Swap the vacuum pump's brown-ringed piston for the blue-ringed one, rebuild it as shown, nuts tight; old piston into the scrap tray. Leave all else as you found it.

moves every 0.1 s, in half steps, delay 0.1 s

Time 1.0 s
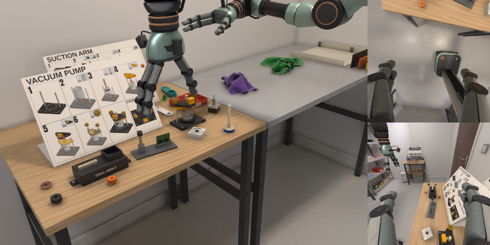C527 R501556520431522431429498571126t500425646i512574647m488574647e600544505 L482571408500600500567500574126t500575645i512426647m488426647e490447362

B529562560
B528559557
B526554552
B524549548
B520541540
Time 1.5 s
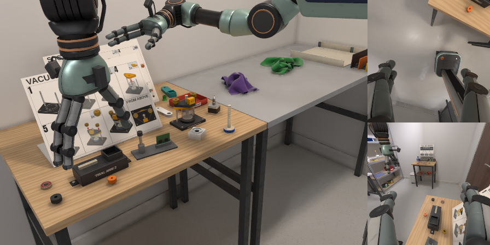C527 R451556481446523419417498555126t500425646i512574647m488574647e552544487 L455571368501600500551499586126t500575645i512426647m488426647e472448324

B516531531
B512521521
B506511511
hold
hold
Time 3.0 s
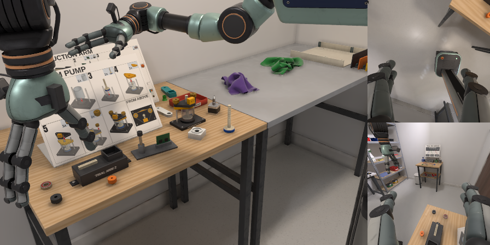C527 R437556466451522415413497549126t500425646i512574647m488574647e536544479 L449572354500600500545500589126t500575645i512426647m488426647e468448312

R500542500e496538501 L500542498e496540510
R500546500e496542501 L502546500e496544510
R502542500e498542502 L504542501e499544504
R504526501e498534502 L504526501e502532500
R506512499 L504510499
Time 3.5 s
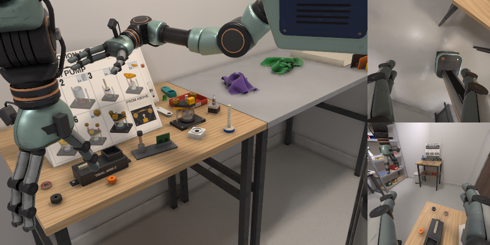C527 R437567466451522415413498549126t500425646i512574647m488574647e536555479 L449583354500600500545500589126t500575645i512426647m488426647e468459312

R506500499
hold
hold
hold
R514504516498504486500t500505500i500495500m500495500
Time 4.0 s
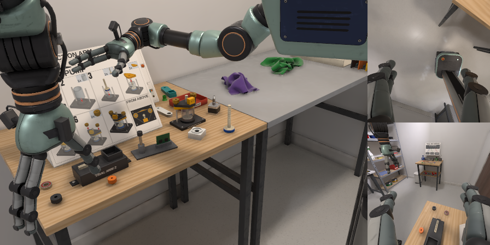C527 R437567466451522415413497549126t500425646i512574647m488574647e536555479 L449583354500600500545500589126t500575645i512426647m488426647e468459311

R528510531499508469500t500512500i500488500m500488500
R540516545497512455500
R544520553496516449500t500510499i500490499m500490499
R548522558496520445500t500507500i500489500m500489500
R549522560499522443500t500506500i500489500m500489500
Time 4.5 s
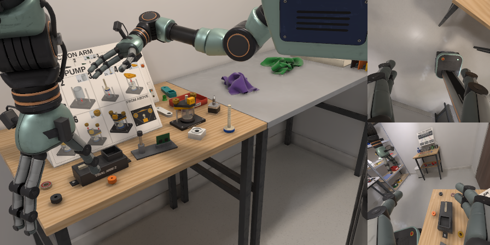C527 R446572477453539421426531559101t500440646i512558647m488558647e542557484 L449583354500600500545500589126t500575645i512426647m488426647e468459311

R549522560499524443500t500506500i500488500m500488500
R548522558499526443500t500506500i500489500m500489500
R548522558498530445500t500507500i500488500m500488500
R548522558500532445500t500508500i500488500m500488500
R550524556502534448500t500509500i500488500m500488500
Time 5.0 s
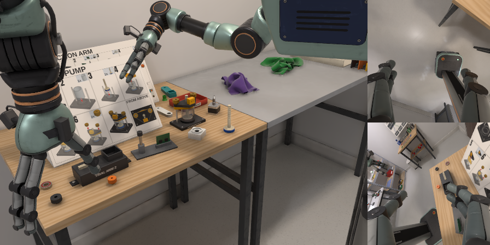C527 R458579493460561431467561572074t500449646i512541647m488541647e548557492 L449583354500600500545500589126t500575645i512426647m488426647e468459311

R548522558502536450500t500509500i500488500m500488500
R550524558503540452500t500509500i500488500m500488500
R548522558503542452500t500509500i500495500m500495500
R548522558505542454500t500511500i500494500m500494500
R549524560505544454500t500512500i500496500m500496500
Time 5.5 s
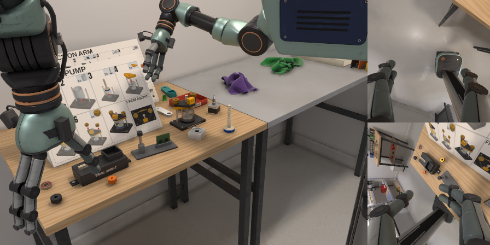C527 R470586509468578446522562576048t500463646i512528647m488528647e554556497 L449583354500600500545500589126t500575645i512426647m488426647e468459311

R550524558506546459500t500512500
R548524556508548461500t500508498i500492498m500492498
R548524558510550461500t500503500i500499500m500499500
R548522556511550465500t500502500
R548524556513550468500
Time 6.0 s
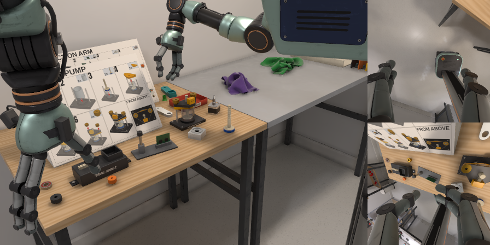C527 R483593525479591464571540558031t500474645i512522646m488522646e560555501 L449583354500600500545500589126t500575645i512426647m488426647e468459311

R548524556513552470500
R546524556515554470500
R546524556516554472500
R548524558518554476500
R546524556518552478500
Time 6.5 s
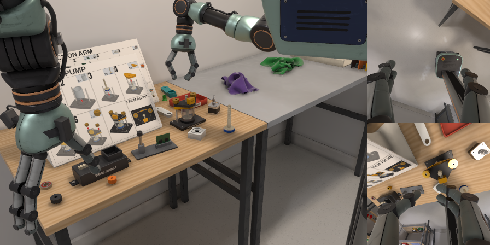C527 R495600541490598484597513519031t500475646i512524647m488524647e565555503 L449583354500600500545500589126t500575645i512426647m488426647e468459311

R541520549517548482500
R536516540516542486500
R529514533514534490500
R522512526511526494500
R514506514507516495500
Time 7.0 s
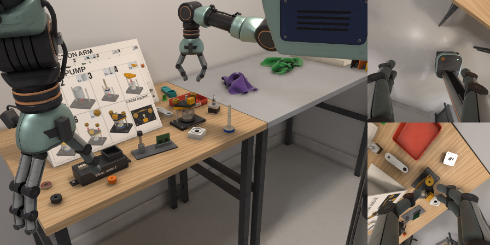C527 R504605551499600498599501484031t500475646i512524647m488524647e567555504 L449583354500600500545500589126t500575645i512426647m488426647e468459311

R507502505504506499500
R502498500
hold
R502496498500500500500
hold
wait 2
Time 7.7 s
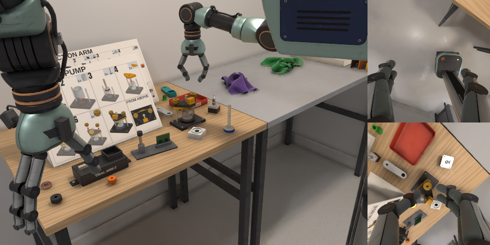C527 R505605552500600500598500482031t500475646i512524647m488524647e568556504 L449583354500600500545500589126t500575645i512426647m488426647e468459311

hold
hold
hold
R502496498
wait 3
R499518496500512500500t500503499i500498499m500498499
R495536493500524500500t500509497i500493498m500493498
R491548491500526500500t500504499i500497499m500497499
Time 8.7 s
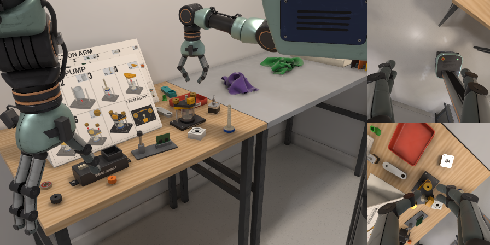C527 R504609552500600500597500474026t500478645i512522646m488522646e567556503 L449583354500600500545500589126t500575645i512426647m488426647e468459311

R491552493500522500500t500509497i500493498m500493498
R497542495500512500500t500496502i500502501m500502501
R500528498t500496502
R502516498
hold
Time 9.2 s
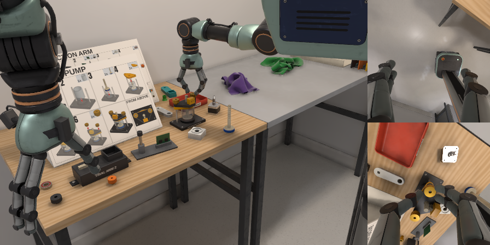C527 R502619551500600500593500464025t500478645i512521646m488521646e564558500 L449583354500600500545500589126t500575645i512426647m488426647e468459311

hold
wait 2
R504504501t500505500i500496500m500496500
R504508501
R504506499500488500500t500505500i500496500m500496500
R500500498502472500500t500501500i500499500m500499500
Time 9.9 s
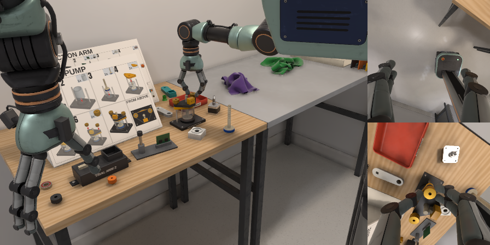C527 R503620551500600500594500465020t500481646i512518646m488519647e564558500 L449583354500600500545500589126t500575645i512426647m488426647e468459311

R500498498502450500500t500504498i500499499m500498499
R502498498500428500500t500507497i500496498m500495498
R502498498500408500500t500510496i500493498m500493498
R502498498500394500500
R504496499500388500500
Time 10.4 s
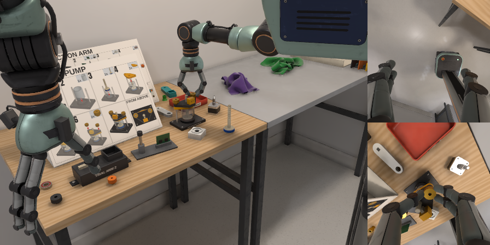C527 R503621550500600500597500524017t500483645i512517646m488518646e564558500 L449583354500600500545500589126t500575645i512426647m488426647e468459311

R504496499500386500500t500507498i500495499m500495499
R504498501500386500500i500496499
R504498501500388500500t500508497i500495498m500495498
R504498501500388500500t500510496m500494498
R504498501500386500500t500511496i500494498
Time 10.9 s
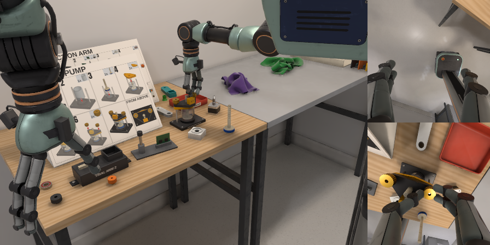C527 R503620550500600500530500595017t500482645i512516646m488517646e565558500 L449583354500600500545500589126t500575645i512426647m488426647e468459311

R504498501500386500500
R504498503500386500500
R504498503500388500500
R504498503500386500500
R503498505500386500500
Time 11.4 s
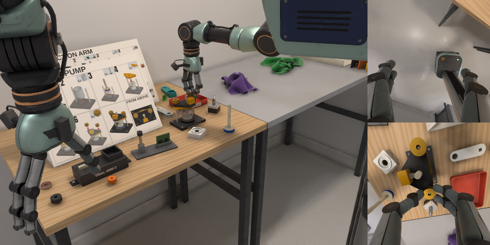C527 R503620550500600500434500575017t500482645i512516646m488517646e565558500 L449583354500600500545500589126t500575645i512426647m488426647e468459311

R503498505500388500500
R503498505500386500500
R501498504500386500500
R501498504500388500500
R501498504500388500500
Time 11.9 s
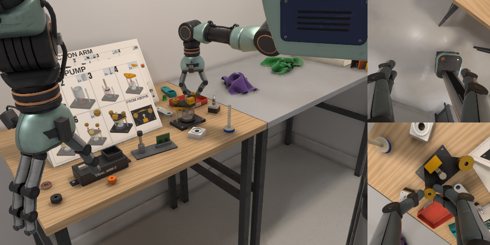C527 R504620550500600500401500483017t500483645i512516646m488517646e565558500 L449583354500600500545500589126t500575645i512426647m488426647e468459311

R499498504500388500500
R499498504500386500500
R500498502500386502500
R498498502500386502500
R498498502500386500500
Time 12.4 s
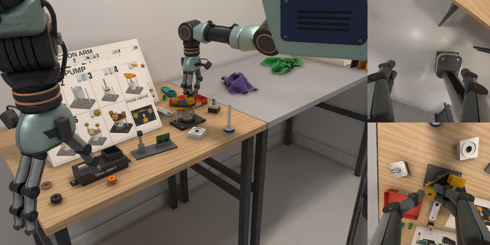C527 R504620551500600500462500407017t500483645i512517646m488517646e565558500 L449583354500600500545500589126t500575645i512426647m488426647e468459311

R498498500502386500500
R498498500502388500500t500509497m500492498
R500498500500394500500
R500498500500432500500
Rt500507497i500494498m500493498
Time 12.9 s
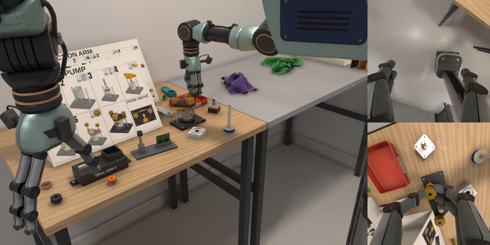C527 R503620551500600500555500417017t500484645i512517646m488518647e564558500 L449583354500600500545500589126t500575645i512426647m488426647e468459311

Rt500505498i500495499m500494498
R502498498500500500500t500506497i500494498
Rt500508497i500493498m500493497
Rt500507498i500495498m500494498
R502496500500512502500t500502500i500498500m500498500
R502494500500528502500t500499500i500501500m500501500
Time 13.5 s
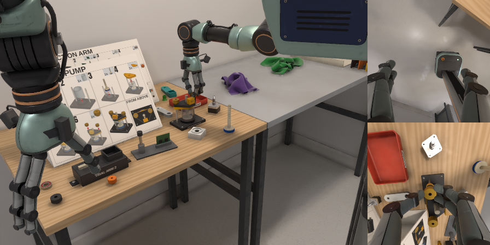C527 R503620551500600500557500418017t500483645i512517646m488518646e565558500 L449583354500600500545500589126t500575645i512426647m488426647e468459311

R502494500500552500500t500498500i500503500m500502500
R502494500500572500500t500497500i500503500m500503500
R502494498500592500500
R504496499500604500500m500501500
R504496499500610500500m500499500
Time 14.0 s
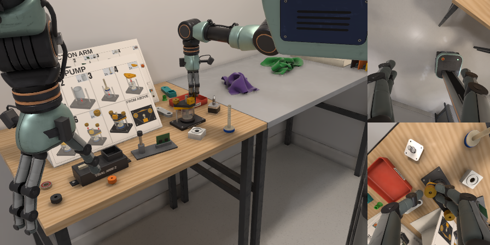C527 R503619551500600500492500400024t500480646i512521647m488522647e565558500 L449583354500600500545500589126t500575645i512426647m488426647e468459311

R504496499500614500500t500499500m500499500
R504496499500612500500
R504498499500612500500
R503498496500612500500t500499500
R503498496500614500500
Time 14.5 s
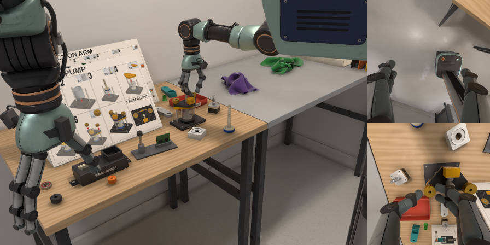C527 R504619551500600500411500455025t500479646i512521647m488521647e565558500 L449583354500600500545500589126t500575645i512426647m488426647e468459311

R503498496500614500500
R502498498500614500500
R502498498500614500500
R500498498500612502500
R500498498502614502500
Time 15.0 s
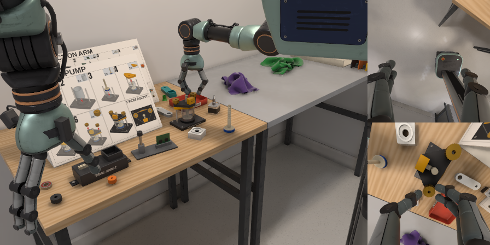C527 R503619550500600500415500553025t500478646i512521647m488521647e565558500 L449583354500600500545500589126t500575645i512426647m488426647e468459311

R502498498500612500500
R503498496500612500500
R500498498500614500500
R500498498500614500500
R500498500500614500500
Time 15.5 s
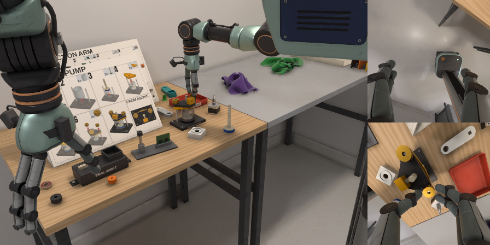C527 R503619550500600500501500600025t500478646i512521647m488521647e565558500 L449583354500600500545500589126t500575645i512426647m488426647e468459311

R500500500500614500500
R500500500500614500500
R500500500502614500500
R500500500502614500500
R502502500500614500500
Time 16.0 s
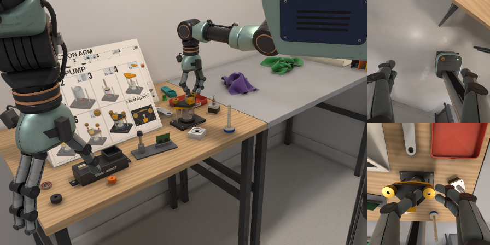C527 R503619551500600500586500552025t500478646i512521647m488521647e565558500 L449583354500600500545500589126t500575645i512426647m488426647e468459311

R502500500500614502500
R502500500500612500500
R502502500500606500500
R502500500500568500500
hold
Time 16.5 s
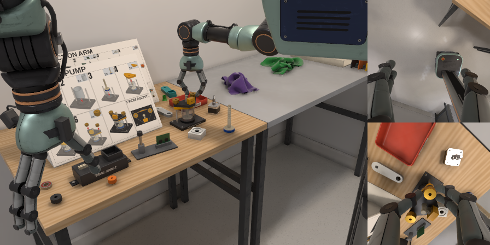C527 R503620551500600500594500465025t500478646i512521647m488521647e564558500 L449583354500600500545500589126t500575645i512426647m488426647e468459311

hold
hold
Rt500506500i500495500m500494500
hold
R500498498502488500500i500495500
R500498498502472500500t500502499i500499500m500497499
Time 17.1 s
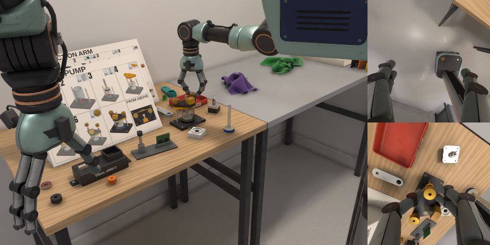C527 R503620551500600500593500464019t500482646i512518647m488518647e564558500 L449583354500600500545500589126t500575645i512426647m488426647e468459311

R500500498500448500500t500505497i500497498m500495497
R502500498498428500500t500509496i500494497m500492497
R502498498500406500500m500492497
R502496498500394500500t500509496i500494498
R503496496500388500500t500508497i500496499m500493498
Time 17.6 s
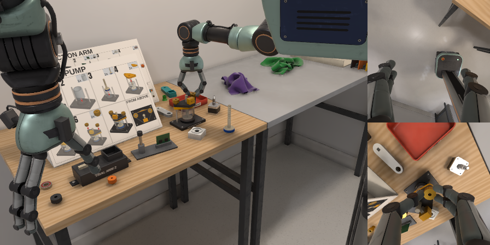C527 R503620551500600500597500525017t500483645i512516646m488518647e564558500 L449583354500600500545500589126t500575645i512426647m488426647e468459311

R505496497500388500500t500507497i500497499
R504498499500386500500t500507498
R504498499500386500500t500508498i500496499
R504496499500386500500t500510497i500495499m500492498
R504498501500386500500t500511496i500494498m500492497
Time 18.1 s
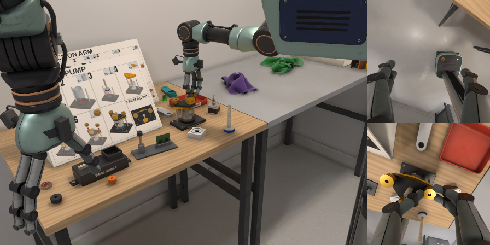C527 R503620550500600500531500595017t500482645i512516646m488517647e565558500 L449583354500600500545500589126t500575645i512426647m488426647e468459311

R506498501500386500500m500491497
R506498501500388500500i500495498
R506498503500388500500
R504498503500386500500
R503498505500386500500
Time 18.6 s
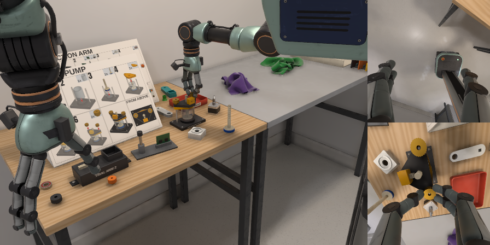C527 R503620550500600500434500575016t500483645i512516646m488517647e566558500 L449583354500600500545500589126t500575645i512426647m488426647e468459311

R503498505500388500500
R503498505500388500500
R501498504500386500500
R501498504500388500500
R501496504502388500500
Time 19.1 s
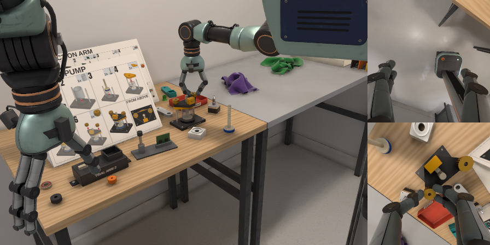C527 R504620550500600500401500483016t500483645i512516646m488517647e565558500 L449583354500600500545500589126t500575645i512426647m488426647e468459311

R499496504502388500500
R499498504500386500500
R497498504500386500500
R497498504500386500500 L502498500
R498498502500386500500
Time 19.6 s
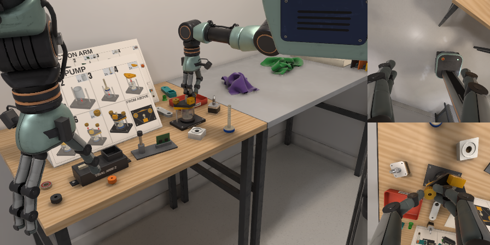C527 R504620551500600500463500407016t500483645i512516646m488517647e565558500 L449583354500600500545500589126t500575645i512426647m488426647e468459312

R498498502500388502500
R498496500500386502500
R498496500500394500500
R498498498500430500500
hold
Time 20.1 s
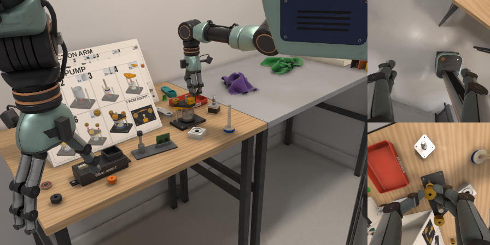C527 R503620551500600500555500417016t500484645i512516646m488518647e564558500 L449583354500600500545500589126t500575645i512426647m488426647e468459312

hold
hold
R500496498502512500500t500505498i500497499m500495498
R500494498502528500500t500499500i500499500m500499500
R500494498500552500500t500498500i500502500m500501500
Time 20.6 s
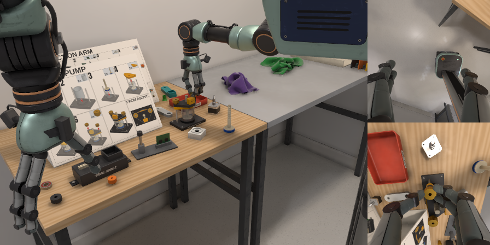C527 R503620551500600500554500416017t500483645i512517646m488518647e565558500 L449583354500600500545500589126t500575645i512426647m488426647e468459312

R502492500500572502500t500497500i500503500m500503500
R502492500500592502500
R504494499500608500500
R504496499500612500500
R504498499500614500500
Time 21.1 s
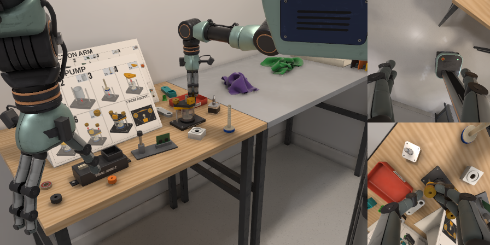C527 R503619551500600500482500402023t500480645i512520646m488521647e565558500 L449583354500600500545500589126t500575645i512426647m488426647e468459312

R504500499500616500500t500499500
R504498499500614500500
R502498498500612500500t500499500
R502498498500612500500t500499500i500501500
R503498496500614502500
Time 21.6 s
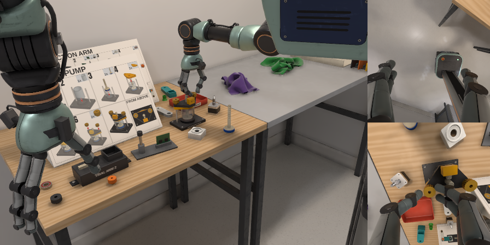C527 R503619551500600500407500464024t500479645i512520646m488521647e565558500 L449583354500600500545500589126t500575645i512426647m488426647e468459312

R503498496500614502500m500499500
R502498498500614500500
R502498498500616500500
R500498498500616500500
R500498498500614500500
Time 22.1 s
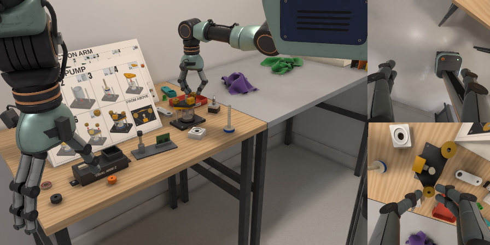C527 R503619550500600500421500561025t500478645i512521646m488521647e566558500 L449583354500600500545500589126t500575645i512426647m488426647e468459312

R500498498500614500500
R500498498500614500500
R500498498500612502500
R500498498502614502500
R502498500502610500500
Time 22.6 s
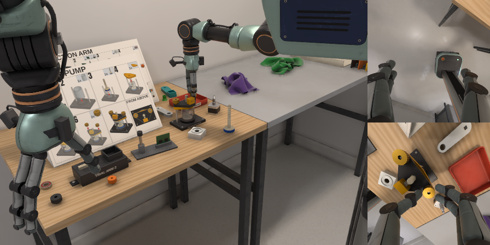C527 R503619550500600500511500599025t500478645i512521646m488520647e565558500 L449583354500600500545500589126t500575645i512426647m488426647e468459312

R502498500500612500500
R500500500500614500500
R500500500500614500500
R500500500500614500500
R502500500500616502500
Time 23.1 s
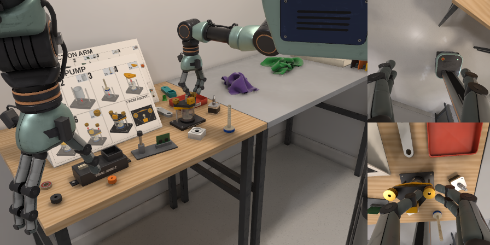C527 R503619550500600500590500543025t500478645i512521646m488520647e565558500 L449583354500600500545500589126t500575645i512426647m488426647e468459312

R502502500500614502500
R504502501500606500500
R502500500500568500500
hold
R502498498500504500500
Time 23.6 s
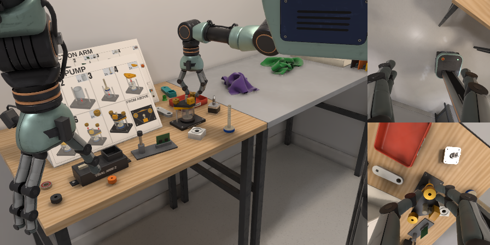C527 R503620551500600500593500464025t500478645i512521646m488520647e565558500 L449583354500600500545500589126t500575645i512426647m488426647e468459312

R502498498
Rt500504500i500497500m500495500
Rt500505500i500496500
Rm500495499
Rt500499500i500496500m500500499
Rt500503499i500499500m500496499
